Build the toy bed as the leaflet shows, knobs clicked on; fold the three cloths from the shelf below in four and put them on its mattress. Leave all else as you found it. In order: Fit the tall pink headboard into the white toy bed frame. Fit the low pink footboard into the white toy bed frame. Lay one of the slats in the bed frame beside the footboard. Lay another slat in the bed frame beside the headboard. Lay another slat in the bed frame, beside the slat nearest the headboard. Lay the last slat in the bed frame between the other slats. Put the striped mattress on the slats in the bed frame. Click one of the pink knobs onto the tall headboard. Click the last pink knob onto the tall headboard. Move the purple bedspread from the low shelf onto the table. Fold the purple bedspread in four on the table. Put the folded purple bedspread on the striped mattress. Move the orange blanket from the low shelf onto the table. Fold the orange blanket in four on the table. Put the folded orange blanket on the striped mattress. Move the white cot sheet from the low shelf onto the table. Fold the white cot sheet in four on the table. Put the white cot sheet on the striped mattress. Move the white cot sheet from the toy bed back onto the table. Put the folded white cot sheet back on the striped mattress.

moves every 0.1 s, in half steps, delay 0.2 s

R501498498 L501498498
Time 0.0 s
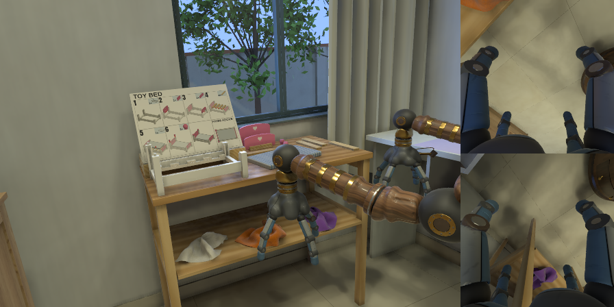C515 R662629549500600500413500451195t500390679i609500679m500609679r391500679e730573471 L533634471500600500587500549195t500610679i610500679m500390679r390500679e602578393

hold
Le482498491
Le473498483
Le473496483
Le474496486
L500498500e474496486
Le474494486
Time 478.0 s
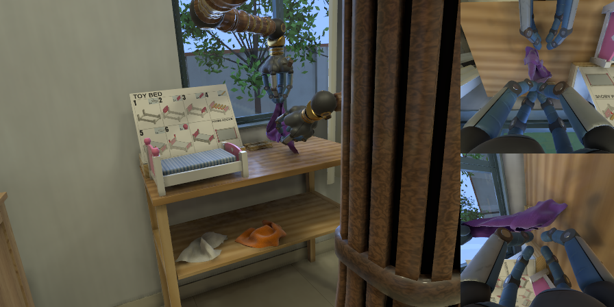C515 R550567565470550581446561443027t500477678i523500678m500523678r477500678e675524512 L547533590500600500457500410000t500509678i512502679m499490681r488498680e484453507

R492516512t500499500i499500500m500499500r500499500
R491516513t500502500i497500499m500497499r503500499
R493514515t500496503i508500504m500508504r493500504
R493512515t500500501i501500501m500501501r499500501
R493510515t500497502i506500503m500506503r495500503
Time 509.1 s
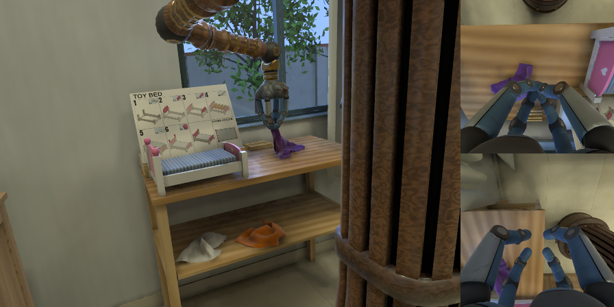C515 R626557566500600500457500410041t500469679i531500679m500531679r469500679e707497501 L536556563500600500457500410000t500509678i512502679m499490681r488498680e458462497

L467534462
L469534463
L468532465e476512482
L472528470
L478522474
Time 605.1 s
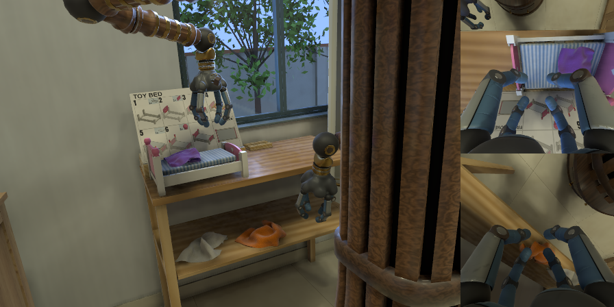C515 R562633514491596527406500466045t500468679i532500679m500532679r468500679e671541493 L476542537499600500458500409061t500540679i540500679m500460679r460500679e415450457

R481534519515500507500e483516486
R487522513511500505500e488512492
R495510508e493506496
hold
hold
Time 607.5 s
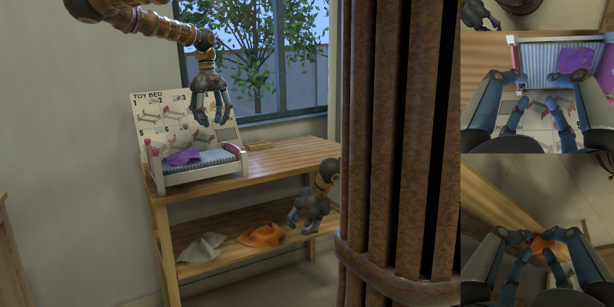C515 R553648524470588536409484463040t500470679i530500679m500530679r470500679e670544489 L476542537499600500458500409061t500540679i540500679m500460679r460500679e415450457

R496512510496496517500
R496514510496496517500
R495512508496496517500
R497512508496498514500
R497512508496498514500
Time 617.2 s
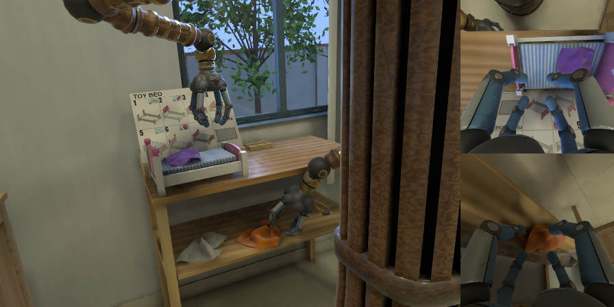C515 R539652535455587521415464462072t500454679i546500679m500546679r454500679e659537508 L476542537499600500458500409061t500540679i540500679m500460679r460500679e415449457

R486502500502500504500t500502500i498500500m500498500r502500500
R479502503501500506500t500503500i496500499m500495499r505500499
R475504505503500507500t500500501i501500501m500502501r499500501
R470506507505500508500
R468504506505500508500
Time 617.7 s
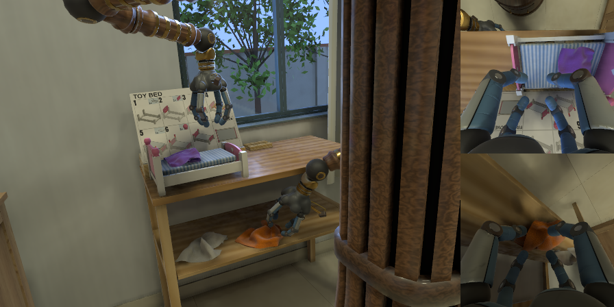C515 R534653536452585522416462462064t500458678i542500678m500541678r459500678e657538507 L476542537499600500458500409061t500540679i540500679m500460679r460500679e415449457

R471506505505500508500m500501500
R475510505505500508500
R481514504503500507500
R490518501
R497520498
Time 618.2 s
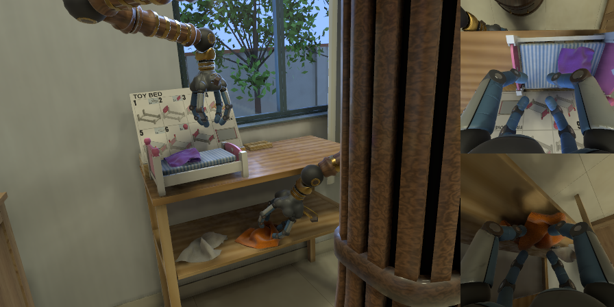C515 R526655538446580525419458460067t500457679i544500679m500544679r457500679e651543503 L476542537499600500458500409061t500540679i540500679m500460679r460500679e415449457

R503516499
R501510498
R501506498
hold
hold
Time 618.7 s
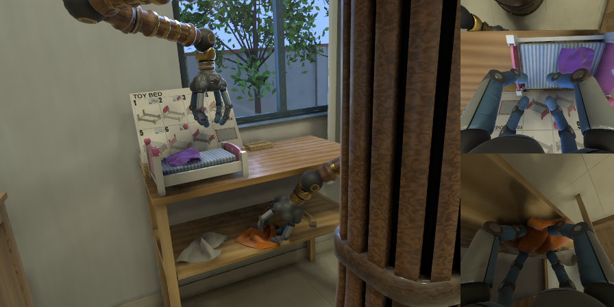C515 R525660538445580525419457460067t500457679i544500679m500544679r457500679e648545501 L476542537499600500458500409061t500540679i540500679m500460679r460500679e415449457

hold
R500500500
Ri501500500
hold
R500500500
R498502499i501500500
hold
Ri501500500
R500500500
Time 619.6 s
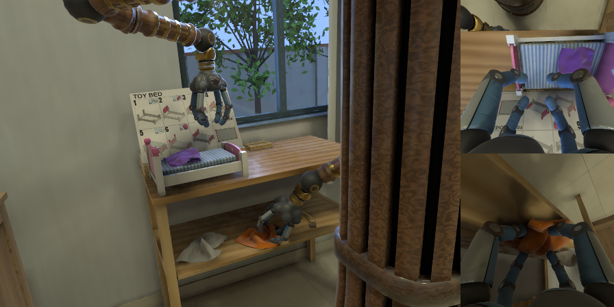C515 R525660539445580525419457460067t500457679i543500679m500544679r457500679e648545501 L476542537499600500458500409061t500540679i540500679m500460679r460500679e415450457

hold
R500502500
Ri502500501
hold
Rt500499500
Ri503499501
Rt500503500i499499501m500497500r504500500
R501502498t500505500i496499501m500495500r506500500
R503504499t500505500m500495500r506500500
R504504498t500505500i495499500m500495500r506500500
R504504498t500505500i495499500m500495500r506500500
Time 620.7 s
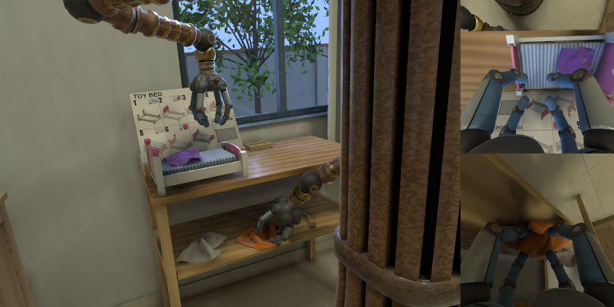C515 R525661538445580525419457460060t500460679i540501679m500540679r461500679e647545501 L476542537499600500458500409061t500540679i540500679m500460679r460500679e415450457

Rt500505500i496499500m500495500r506500499
R504504500t500505500i496499501m500494500r507500500
R506504499t500505500i496499501m500494500r506500500
R504504498t500505500i496499501m500494500r506500500
R501504498t500505500i496498500m500494499r508500499
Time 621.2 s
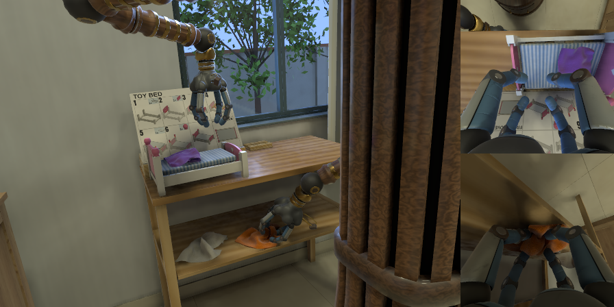C515 R526662538445580525419457460045t500469679i531502678m500533679r468500680e647546501 L476542537499600500458500409061t500540679i540500679m500460679r460500679e415450457

R503504499t500505500i495498500m500493499r508500499
R504504498t500505500i496498500m500494499r509500498
R504504498t500505500i496498500m500494499r504500498
R504506498t500505500i496498500m500493499
R504506498t500506500i496498500
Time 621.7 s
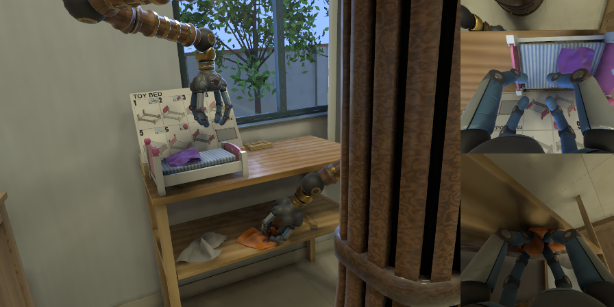C515 R526663538445580525419457460031t500476679i524502678m501527680r473500681e648546500 L476542537499600500458500409061t500540679i540500679m500460679r460500679e415450457

R506506499t500506500i496498500m499493499
R506506499t500506499i496497500m499493499
R506506499i495497500m499492498
R506508499t500501499i495496500m500497498
R506508499t500503499i498496499m500494497r506499498
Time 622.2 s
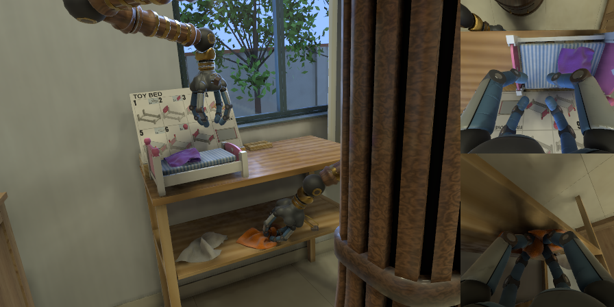C515 R527663538445580525419457460022t500482680i520504679m500524681r471501681e648546499 L476542537499600500458500409061t500540679i540500679m500460679r460500679e415450457

R506508499t500510495i488496493m500483491r517499492
R506508499t500517491i478496487m501472485r528498486
R507508497t500520487i472496481m501466479r534498480
Ri473495482m501468480
hold
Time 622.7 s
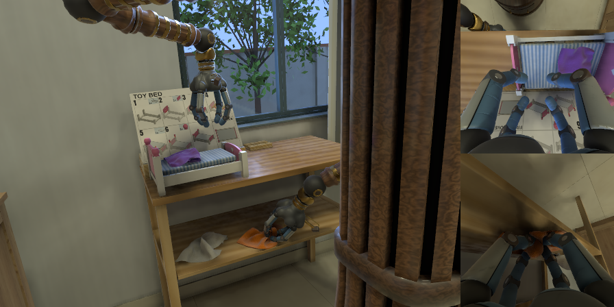C515 R527664537445579525419457460015t500486678i517505678m499521679r473502680e648547499 L476542537499600500458500409061t500540679i540500679m500460679r460500679e415450457

hold
R503506499
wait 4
R511498498
R520488494
R528476489r530499482
R536466488
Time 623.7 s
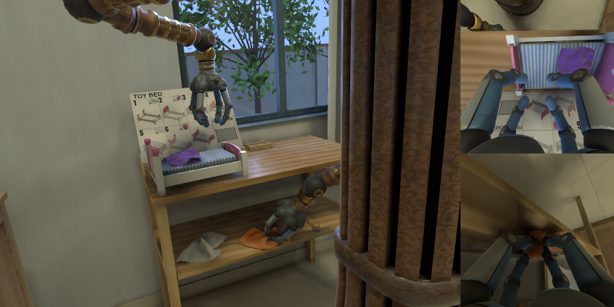C515 R528664537445579526419457460013t500487678i516504677m499520679r475501679e649547498 L476542537500600500458500409061t500540679i540500679m500460679r460500679e415450457

R544454483
R551446480
R552446474497500493500
R553448472493500486500
R553448470490500482500
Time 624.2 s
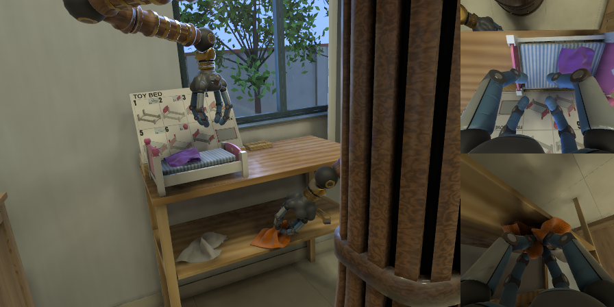C515 R539653533446580526419457460013t500487677i516504677m499519679r478500678e664542498 L476542537500600500458500409061t500540679i540500679m500460679r460500679e415450457

R552450467491500480500
R551452464491498480500
R551452464490498479500
R551450464490500479500
R550450466490500479500r526501484
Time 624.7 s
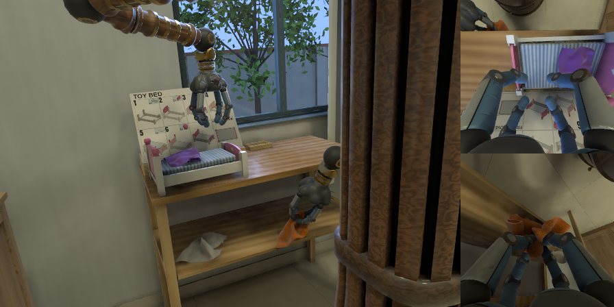C515 R554640524459589520413468463013t500486678i516504677m499519679r478499678e675530506 L476542538499600500458500409061t500540679i540500679m500460679r460500679e415450457

R548448469490500479500
R543442470490498479500
R536436473488498478500
R531432477489500476500
R527430480489500476500
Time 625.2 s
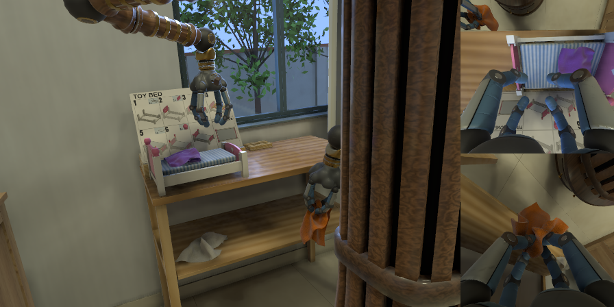C515 R568626515476596512408481465013t500486678i516503677m499518679r478499677e680518514 L477542537499600500458500409061t500540679i540500679m500460679r460500679e415450457

R523426479490500479500e481468538
R520424484491500480500e482468536
R516424489492498483500e480466535
R513422494493498488500m501472482
R508420498
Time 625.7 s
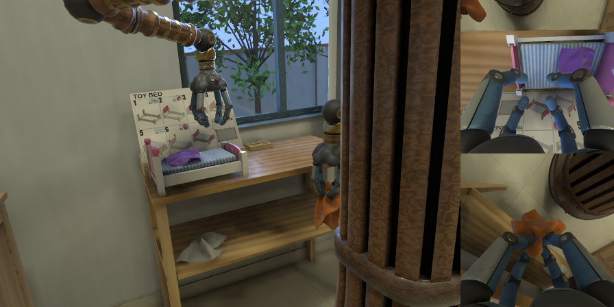C515 R576607510495600503406496467013t500485678i516503677m499518678r479499677e678507524 L477542537499600500458500409061t500540679i540500679m500460679r460500679e415450457

R504420500499500497500
R504420505
R503420507
R501418506
R498418506
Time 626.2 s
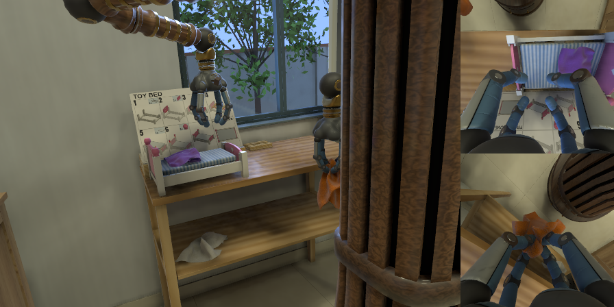C515 R579585510500600500406500466013t500485678i516503677m499518678r479499677e679497529 L477542537499600500458500409061t500540679i540500679m500460679r460500679e415450457

R496420510
R492422512
R487422513
R485422516
R485422516
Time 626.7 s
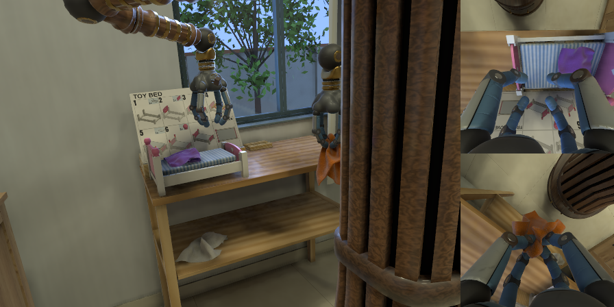C515 R578564512500600500406500466013t500485678i516503677m499518678r479499677e680487533 L477542537499600500458500409061t500540679i540500679m500460679r460500679e415450457

R483422515
R483422515
R484422518e482452521
R482422517e482448521
R481424519
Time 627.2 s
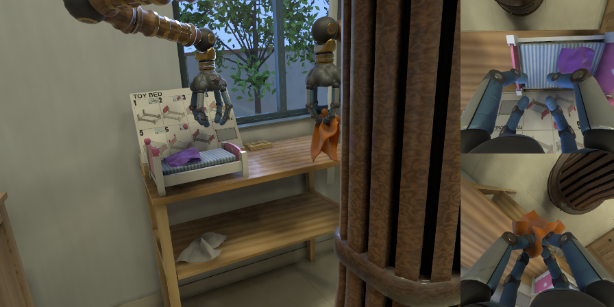C515 R574543517500600500406500466013t500485678i516503677m499518678r479499677e676476539 L477542537499600500458500409061t500540679i540500679m500460679r460500679e415450457

R480430523
R478438534
R475448543
R471460553t500517490i478497486m501475484r522501487
R468470561t500515491i480497488m501478486r519501489
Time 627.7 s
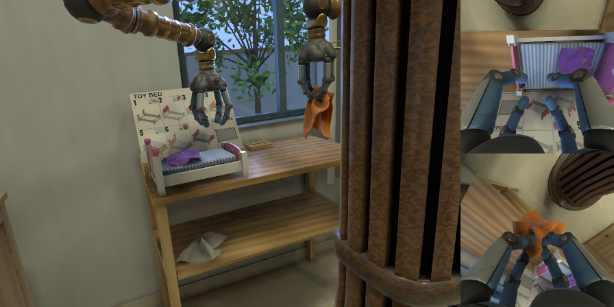C515 R569523524500600500406500466013t500485678i516503677m499518678r479499677e671463543 L477542537499600500458500409061t500540679i540500679m500460679r460500679e415450457

R468474565t500509495i488497494m501486493r511501495e473480513
R467474567t500510495i488497493m501485492r512501494e473478513
R465474566t500510495i489497494m501486493r511501495e470482514
R466474564t500512494i485497492m501483491r514501493
R468474565t500514492i483497490m501480489r517501491
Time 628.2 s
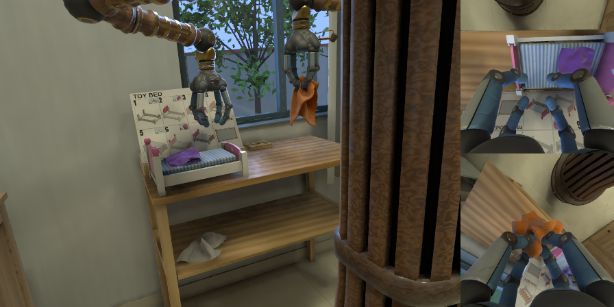C515 R561515541500600499406500466014t500484679i517503678m499518679r478499678e664457547 L476542538499600500458500409061t500540679i540500679m500460679r460500679e415449457

R468476565t500516491i480497488m501478487r520501489
R472480555t500518490i477497486m501475485r522501487
R478482545t500519488i475497483m501473482r525501485e470486509
R484484532t500520487i474497482m501471481r526501484e480488506
R490488522e483492504 Le502500504
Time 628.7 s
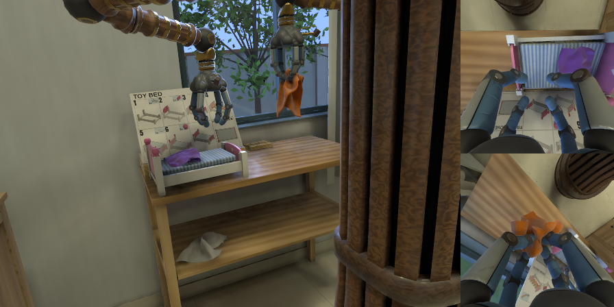C515 R552509559500600499406500466013t500485679i516503678m499518679r478499677e654454550 L476542538499600500458500409061t500540679i540500679m500460679r460500679e415449457

R495494511t500518490i477497486m501475485r522501487
Rt500512494i485497492m501483491r514501493
Rt500509495i489497494m501487493r511501495
hold
hold
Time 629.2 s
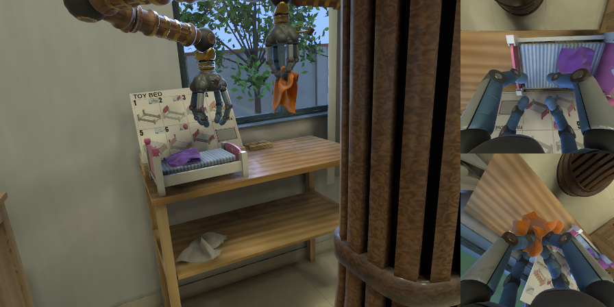C515 R549506565500600500406500466014t500485679i516503678m499518679r478499678e651452551 L476542537499600500458500409061t500540679i540500679m500460679r460500679e415449457

hold
hold
R500498496
hold
hold
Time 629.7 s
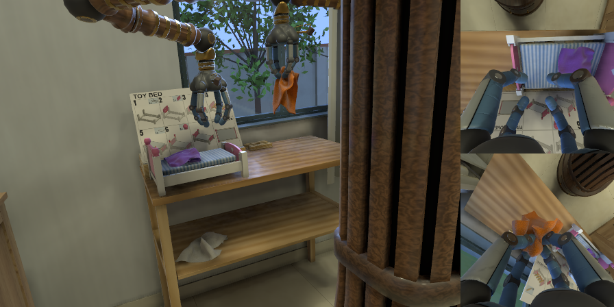C515 R549506565500600500406500466015t500484679i517503678m499518679r478499678e651452551 L476542537499600500458500409061t500540679i540500679m500460679r460500679e415449457

hold
hold
hold
hold
hold
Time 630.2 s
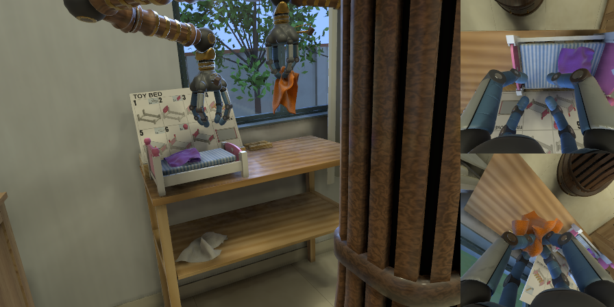C515 R549506565500600500406500466015t500484679i517503678m499518679r478499678e651452551 L476542537499600500458500409061t500540679i540500679m500460679r460500679e415449457

hold
hold
hold
hold
R507506497
R514514500
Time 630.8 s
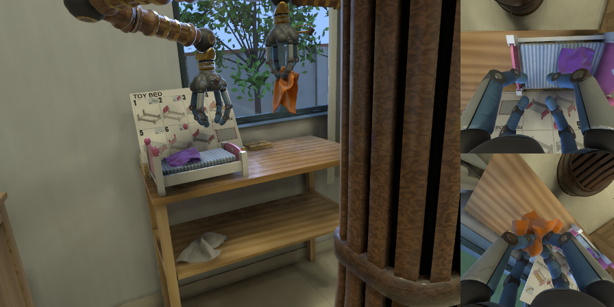C515 R549506565500600500406500466015t500484679i517503678m499518679r478499678e651452551 L476542537499600500458500409061t500540679i540500679m500460679r460500679e415449457

R522522502
R528528504
R535536505
R539542506e534526488
R542544505e535526487
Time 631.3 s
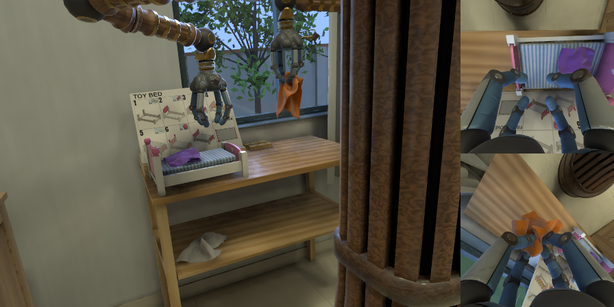C515 R554512566500600500406500466015t500484679i517503678m499518679r478499678e656455550 L476542537499600500458500409061t500540679i540500679m500460679r460500679e415449457

R542544505t500511494i486497492m501484491r513501493e536528485
R540546504i488497493m501486492r512501494e533528486
R542544505e531526484
R542544505e532530483
R542544505e530524483
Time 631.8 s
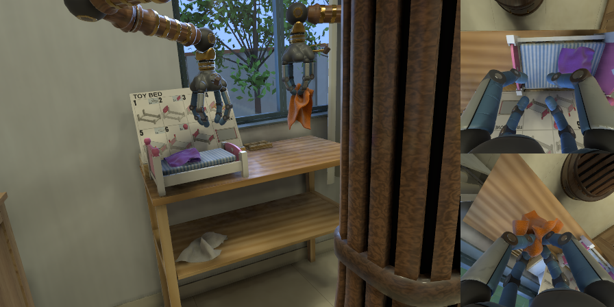C515 R564524568500600500406500466014t500484679i517503678m499518679r478499678e666462545 L477542538499600500458500409061t500540679i540500679m500460679r460500679e415448457

R542544505
R539544506i486497492m501484491r513501493
R533546504i488497493m501486492r512501494
R524548503
R506550502i486497492m501484491r513501493
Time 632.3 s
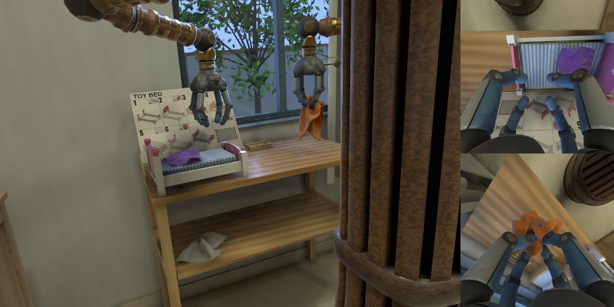C515 R576537570500600500406500466015t500484679i517503678m499518679r478499678e676469540 L477542537499600500458500409061t500540679i540500679m500460679r460500679e415448457

R493554503i488497493m501486492r512501494e487528501
R481552504i486497493m501484492r513501494e476524508
R472550503t500513493i484497491m501481490r516501492e469524511
R465544503t500515492i481497489m501479488r519501490
R458540506t500517490i478497487m501476486r521501488
